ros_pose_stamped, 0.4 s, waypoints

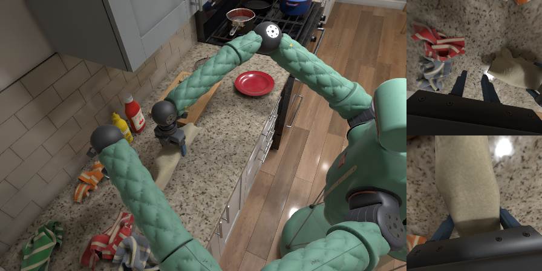R 806 138 520, 0 0 -100, -99 14 0, 85. L 842 367 632, 0 0 -100, -15 -99 0, 33. Base. Camera 411 681 1366, 27 -58 -76, -94 -33 -8
right_pose: {position: {x: 0.8062, y: 0.1381, z: 0.5201}, orientation: {x: -0.654, y: 0.756, z: 0.001, w: 0.001}}
right_gripper: {position: 0.0847}
left_pose: {position: {x: 0.8417, y: 0.3668, z: 0.6322}, orientation: {x: -0.997, y: 0.074, z: -0.002, w: 0.000}}
left_gripper: {position: 0.0331}
base: {forward: 0.0000, left: 0.0000, turn_left: 0.000}

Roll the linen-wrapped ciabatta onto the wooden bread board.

right_pose: {position: {x: 0.7845, y: 0.1044, z: 0.5288}, orientation: {x: -0.654, y: 0.756, z: 0.001, w: 0.001}}
right_gripper: {position: 0.0834}
left_pose: {position: {x: 0.8414, y: 0.3660, z: 0.6327}, orientation: {x: -0.997, y: 0.074, z: -0.002, w: 0.001}}
